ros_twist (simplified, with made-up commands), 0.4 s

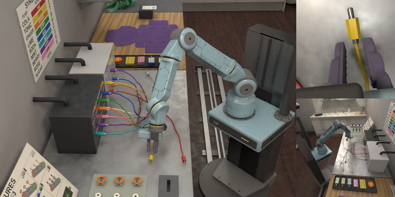R 609 -55 39, 34 25 -91, 59 -81 0, 22. Base. Camera 1356 788 1128, -53 -62 -58, -74 67 -3

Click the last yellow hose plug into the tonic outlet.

twist: {linear: {x: 0.028, y: 0.014, z: -0.051}, angular: {x: 0.00, y: 0.00, z: 0.00}}
gripper: {position: 0.022}
cmd_vel: {linear: {x: 0.000, y: 0.000}, angular: {z: 0.000}}
